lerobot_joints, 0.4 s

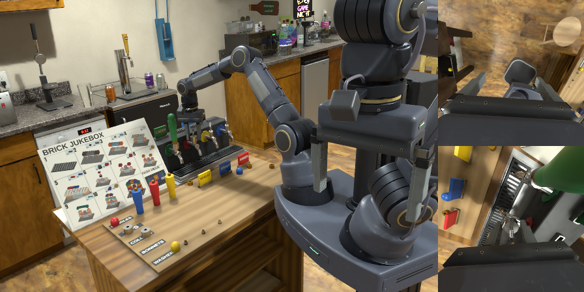R joints 78 31 20 65 -21 69 -110, 255 -705 145, 0 0 -100, 80 -61 0, 39. L joints -18 -5 -21 79 -22 104 17, 331 369 429, 0 0 -100, 42 -91 0, 110. Torso joints 513. Base. Camera 631 677 674, -31 -87 -38, -93 36 -8
{"right_j1.pos": 77.8, "right_j2.pos": 30.6, "right_j3.pos": 20.2, "right_j4.pos": 64.7, "right_j5.pos": -20.9, "right_j6.pos": 69.3, "right_j7.pos": -110.0, "right_grip.pos": 36, "left_j1.pos": -18.2, "left_j2.pos": -5.2, "left_j3.pos": -21.0, "left_j4.pos": 78.9, "left_j5.pos": -22.4, "left_j6.pos": 104.1, "left_j7.pos": 16.6, "left_grip.pos": 100, "t1.pos": 513.2, "forward.pos": 0.0, "left.pos": 0.0, "turn_left.pos": 0.0}

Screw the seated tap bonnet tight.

{"right_j1.pos": 79.3, "right_j2.pos": 31.0, "right_j3.pos": 23.1, "right_j4.pos": 64.4, "right_j5.pos": -22.7, "right_j6.pos": 69.9, "right_j7.pos": -127.1, "right_grip.pos": 15, "left_j1.pos": -18.2, "left_j2.pos": -5.2, "left_j3.pos": -21.0, "left_j4.pos": 78.9, "left_j5.pos": -22.4, "left_j6.pos": 104.1, "left_j7.pos": 16.6, "left_grip.pos": 100, "t1.pos": 513.2, "forward.pos": 0.0, "left.pos": 0.0, "turn_left.pos": 0.0}
